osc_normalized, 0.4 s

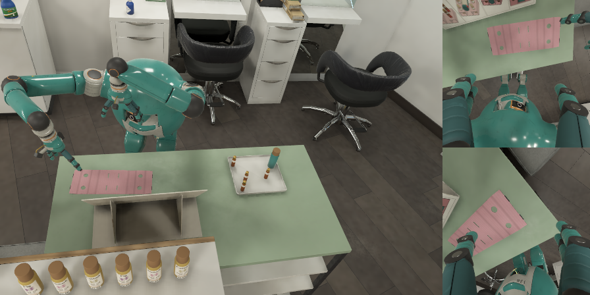R 491 -225 107, -5 21 -98, -42 -89 -17, 126, tips 0 -75 146, 12 74 147, -12 74 147. L 372 -13 292, 0 0 -100, 0 -100 0, 126, tips 0 75 145, 12 -74 147, -12 -74 147. Base. Camera 1370 344 1265, -69 4 -73, -9 99 13

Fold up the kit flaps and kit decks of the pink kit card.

[0.085, 0.126, -0.097, -0.108, -0.124, 0.573, -1.00, 0.000, 0.000, 0.000, 0.000, 0.000, 0.000, 0.000, 0.000, 0.000, 0.000, 0.000, 0.000, 0.000, 0.000, 0.000, -1.00, 0.000, 0.000, 0.000, 0.000, 0.000, 0.000, 0.000, 0.000, 0.000, 0.000, 0.000, 0.000]
